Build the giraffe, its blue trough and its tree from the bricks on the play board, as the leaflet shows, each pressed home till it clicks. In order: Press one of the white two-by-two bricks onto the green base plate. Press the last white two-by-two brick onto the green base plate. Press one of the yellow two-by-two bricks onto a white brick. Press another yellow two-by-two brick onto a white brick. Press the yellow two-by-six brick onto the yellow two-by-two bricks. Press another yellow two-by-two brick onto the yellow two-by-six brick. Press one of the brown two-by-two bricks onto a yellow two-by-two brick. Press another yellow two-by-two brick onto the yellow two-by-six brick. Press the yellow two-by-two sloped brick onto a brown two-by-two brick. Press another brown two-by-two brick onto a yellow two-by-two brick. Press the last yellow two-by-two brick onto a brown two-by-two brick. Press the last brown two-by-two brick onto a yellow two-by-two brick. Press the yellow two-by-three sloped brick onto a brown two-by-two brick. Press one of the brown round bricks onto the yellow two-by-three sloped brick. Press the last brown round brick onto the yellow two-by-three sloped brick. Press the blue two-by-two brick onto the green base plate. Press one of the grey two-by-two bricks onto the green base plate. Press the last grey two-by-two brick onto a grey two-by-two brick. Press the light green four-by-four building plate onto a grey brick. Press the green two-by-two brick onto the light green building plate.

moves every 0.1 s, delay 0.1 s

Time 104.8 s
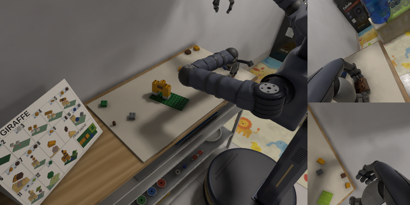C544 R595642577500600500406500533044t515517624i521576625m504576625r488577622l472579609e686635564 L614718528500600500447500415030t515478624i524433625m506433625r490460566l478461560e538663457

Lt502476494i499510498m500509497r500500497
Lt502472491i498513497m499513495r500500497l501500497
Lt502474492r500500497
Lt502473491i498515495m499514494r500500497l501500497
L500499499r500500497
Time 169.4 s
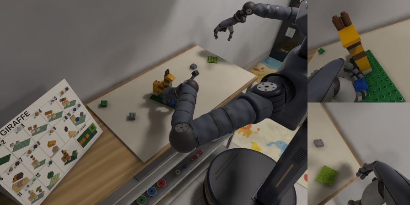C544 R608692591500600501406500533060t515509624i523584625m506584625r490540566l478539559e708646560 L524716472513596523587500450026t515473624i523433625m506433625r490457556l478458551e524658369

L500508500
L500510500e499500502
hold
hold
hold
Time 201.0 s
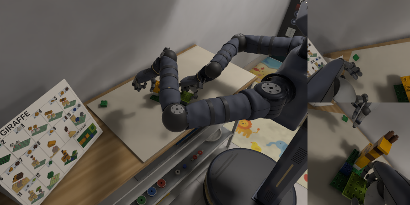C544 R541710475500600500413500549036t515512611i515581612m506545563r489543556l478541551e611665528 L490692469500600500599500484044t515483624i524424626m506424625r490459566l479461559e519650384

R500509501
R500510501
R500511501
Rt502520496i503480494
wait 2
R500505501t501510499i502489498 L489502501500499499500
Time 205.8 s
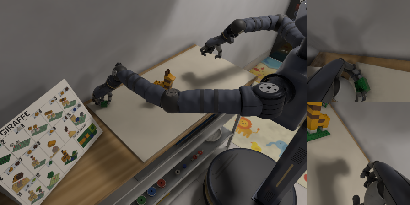C544 R579692536501600500406501533028t516517607i516577608m506543574r490540566l479539559e674655566 L437717472500600500600500501026t515475624i523434625m506434625r491460561l480460555e518660414

L527483498500502500500
L543485497500503500500r500499498l500499498e497492460
L556487496500504500500e499491458
L563487495500505500500e502491458
L566490493500505499500r500499499l500499499
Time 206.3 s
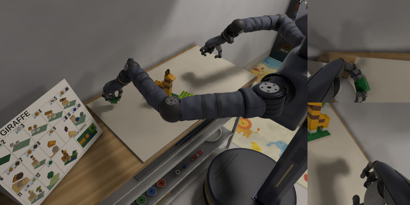C544 R579692536501600500406501533028t516517607i516577608m506543574r490540566l479539559e674655566 L457709471499600500600501496026t515475624i523434625m506434625r490459557l479460552e517656394

L566490492500506498500
L566491491500506498500
L566492490499507499500r500499499
L567494489499508499500
L567495490499509499500e504497485
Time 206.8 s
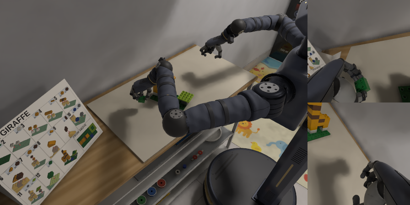C544 R579692536501600500406501533028t516517607i516577608m506543574r490540566l479539559e674655566 L492704466499600500599501484026t515475624i523434625m506434625r490458556l478459551e520654379

L567495491500510499500e503496490
L566496493500511499500e501497496
L565497499499513498500
L563496509499515498500
L550496522499515499500
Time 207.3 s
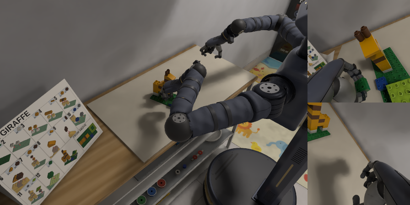C544 R579692536501600500406501533028t516517607i516577608m506543574r490540566l479539559e674655566 L528701463499600501593501464026t515475624i523434625m506434625r490458556l478459551e520654380

L534497532499513499500
L519501530500508499500
L509506521500504499500
L504507510500502500500
L501503503
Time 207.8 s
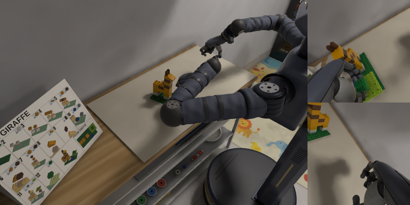C544 R579692536501600500406501533028t516517607i516577608m506543574r490540566l479539559e674655566 L541702476500600500586500450026t515475624i523434625m506434625r490458556l478459551e517657396

hold
hold
L500502500500499500500
L500504500500498499500
L500505500500498499500
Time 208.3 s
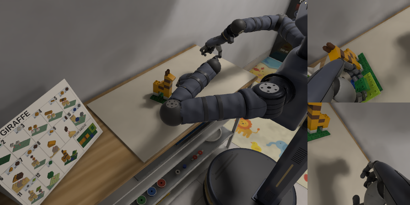C544 R579692536501600500406501533028t516517607i516577608m506543574r490540566l479539559e674655566 L541703476500600500587500450026t515475624i523434625m506434625r490458556l478459551e517658397

L501504499e500499500
L500503500e500497501
L499501502
L499501501
L498502500
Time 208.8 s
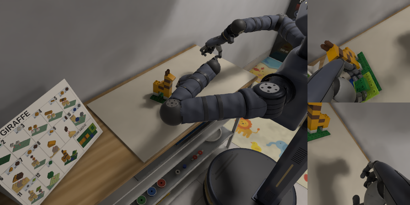C544 R579692536501600500406501533028t516517607i516577608m506543574r490540566l479539559e674655566 L541704476500600500587500451026t515475624i523435625m506434625r490458556l478459551e517657397

L499504499
L500506499
L501509499
L501511499t502472491m500511496
hold
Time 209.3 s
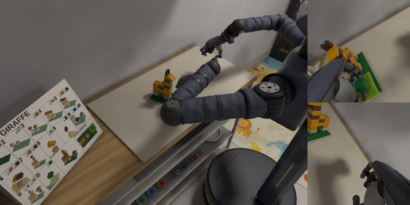C544 R580692536500600500406500533028t516517607i516577608m506543574r490540566l479539559e674655566 L541704476500600501587501451026t515475624i523435625m506434624r490458556l478459551e517657397

hold
L500505499
L500501499
L500501500
hold
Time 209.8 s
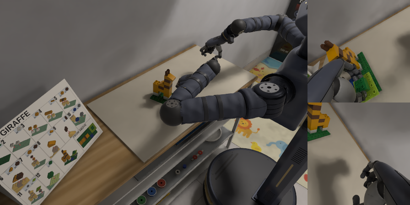C544 R579692536501600500406501533028t516517607i516577608m506543574r490540566l479539559e674655566 L541704476500600500587500451026t514475624i523435625m507434625r490458556l478459551e517657397

L499501499
Lt503472491m499513495
L499501498
L500501498
L501501499
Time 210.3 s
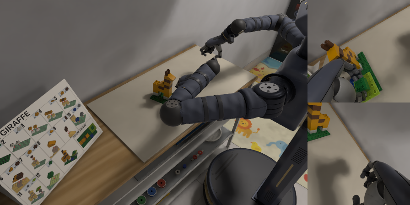C544 R579692536501600500406501533028t516517607i516577608m506543574r490540566l479539559e674655566 L541704476500600500587500451026t515475624i523435625m506434625r490458556l478459551e517657396

L502501499
L503501500
L503501501
L502501502
L500501502
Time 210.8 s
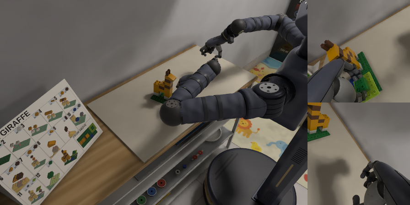C544 R579692536501600500406501533028t516517607i516577608m506543574r490540566l479539559e674655566 L542704476500600500587500451026t515475624i523434625m506434625r490458556l478459551e517658397

L499501502
L498501502
hold
L498501500
hold
L499502499
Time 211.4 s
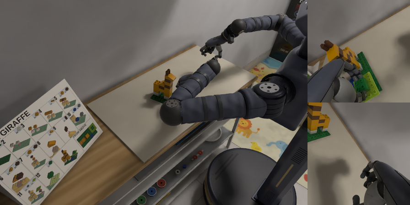C544 R579692536501600500406501533028t516517607i516577608m506543574r490540566l479539559e674655566 L541704476501600500587499451026t515475624i523435625m506434625r490458556l478459551e517658397

L500504499
L500506499
L500508499
L500510499
hold
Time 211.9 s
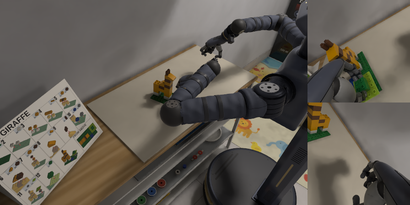C544 R580692536500600500406501533028t516517607i516577608m506543574r490540566l479539559e674655566 L541705476500600500587500451026t515475624i523435625m506434625r490458556l478459551e517658397

hold
hold
L499503499t501486496i499507498m500506498
L500500499t500499500i500500501m500501500
L500500499t500501500i500499500m500499500
L500498500
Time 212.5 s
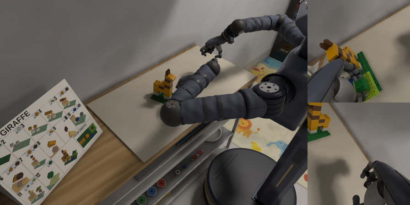C544 R579692536501600500406501533028t516517607i516577608m506543574r490540566l479539559e674655566 L541705476500600500587500451029t515476624i524433626m506433625r490458556l478459551e517658397

L501490500t500501500i500499500m500498500
L504481500t500503500i500497500m500497500
L513479497t500511500i500487500m500488500r500502503l501502502
L518481493t500513500i500484499m500485500r500502506l500502505
L500477483r500502506l500502505e500485484
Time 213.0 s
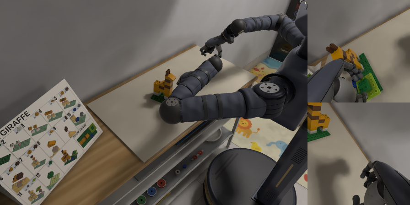C544 R579692536501600500406501533028t516517607i516577608m506543574r490540566l479539559e674655566 L545698475501600500587500451045t515484624i524424626m506424625r490459558l479460552e517655399

L476471472i500495500m500495500r500500503e504479452
L458470463r500500502l501500502
L450473460r500500502l501500502
L446479460
L446486460r500500502l500500502
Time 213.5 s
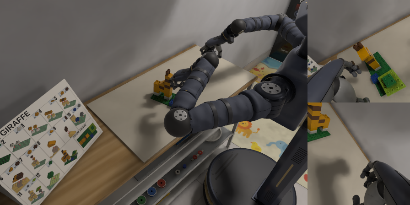C544 R579692536501600500406501533028t516517607i516577608m506543574r490540566l479539559e674654566 L528684458501600500587500451060t515491624i524416626m506416625r490460564l479461558e525647367

L451497461r500500502
L459506464
L474514475
L487516487
L495511496
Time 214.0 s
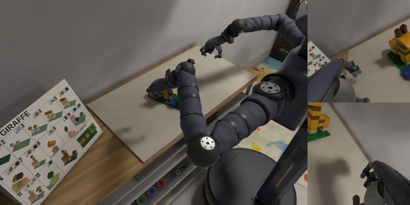C544 R579692536501600500406501533028t516517607i516577608m506543574r490540566l479539559e674654566 L507684441501600500587499451060t515491624i524416626m506416625r490460566l479461559e536647349

L499504499
hold
hold
hold
hold
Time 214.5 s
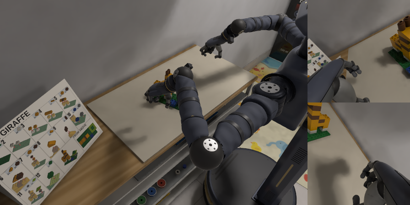C544 R579692536501600500406501533028t516517607i516577608m506543574r490540566l479539559e674654566 L506687440500600500587500451060t515491624i524416626m506416625r490460566l479461559e537647348

hold
hold
hold
hold
hold
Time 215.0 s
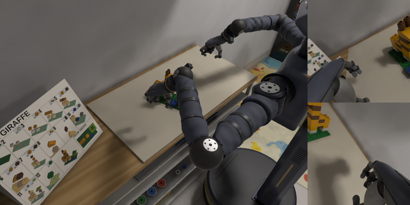C544 R579692536501600500406501533028t516517607i516577608m506543574r490540566l479539559e674654566 L506687440500600500587500451060t515491624i524416626m506416625r490460566l479461559e537647348

hold
hold
hold
hold
hold
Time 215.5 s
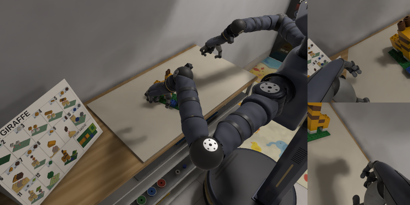C544 R579692536501600500406501533028t516517607i516577608m506543574r490540566l479539559e674654566 L506687440500600500587500451060t515491624i524416626m506416625r490460566l479461559e537647348

done
